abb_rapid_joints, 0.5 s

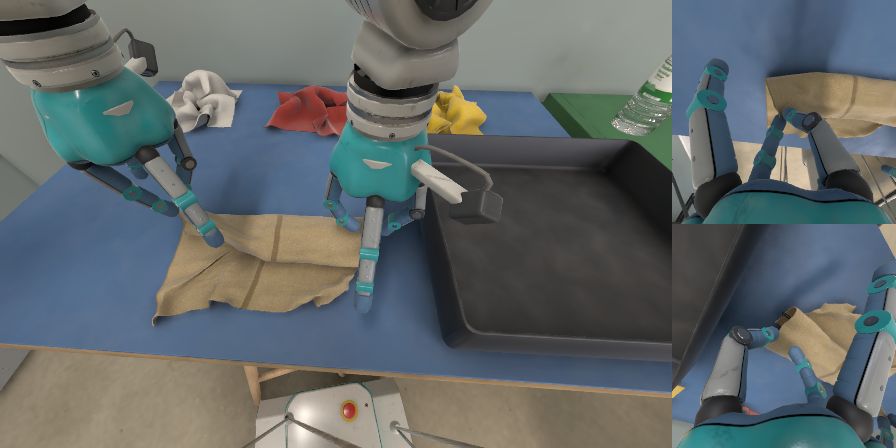R joints 77 31 -94 113 72 -71 28, 321 -75 51, 0 0 -100, 30 95 0, 20, tips 0 -16 123, 96 0 109, 0 17 122, -96 0 108. L joints 67 43 -80 114 -108 81 38, 363 133 79, 0 0 -100, 67 -74 0, 0, tips 0 7 125, 75 0 122, 0 -5 127, -75 0 122. Torso joints 491. Base. Head -9 52. Camera 151 -11 278, 61 -9 -79, -15 -99 0
T_ROB_R: MoveAbsJ [77.0,31.4,-94.4,113.3,71.7,-71.4,28.1], vmax, fine, tool0;
T_ROB_R: g_MoveTo 19.6;
T_ROB_R: Set_thumb [0.0,-16.4,122.6];
T_ROB_R: Set_index [95.7,0.0,108.8];
T_ROB_R: Set_middle [0.0,16.6,122.4];
T_ROB_R: Set_ring [-96.0,0.0,108.2];
T_ROB_L: MoveAbsJ [67.3,42.7,-79.6,114.4,-108.0,81.0,37.6], vmax, fine, tool0;
T_ROB_L: g_MoveTo 0.0;
T_ROB_L: Set_thumb [0.0,7.3,125.4];
T_ROB_L: Set_index [75.4,0.0,121.8];
T_ROB_L: Set_middle [0.0,-5.1,127.1];
T_ROB_L: Set_ring [-75.3,0.0,121.6];
Set_torso [491.0];
Set_base [0.0,0.0,0.0];
Set_head [-8.6,51.7];

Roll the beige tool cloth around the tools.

T_ROB_R: MoveAbsJ [74.4,30.0,-96.3,110.7,68.9,-69.7,26.4], vmax, fine, tool0;
T_ROB_R: g_MoveTo 22.0;
T_ROB_R: Set_thumb [0.0,-18.0,123.2];
T_ROB_R: Set_index [96.3,0.0,108.1];
T_ROB_R: Set_middle [0.0,17.5,123.0];
T_ROB_R: Set_ring [-95.7,0.0,108.6];
T_ROB_L: Set_thumb [0.0,-12.6,112.8];
T_ROB_L: Set_index [75.1,0.0,121.4];
T_ROB_L: Set_middle [0.0,22.4,109.2];
T_ROB_L: Set_ring [-75.4,0.0,121.5];
Set_base [0.1,0.0,0.0];
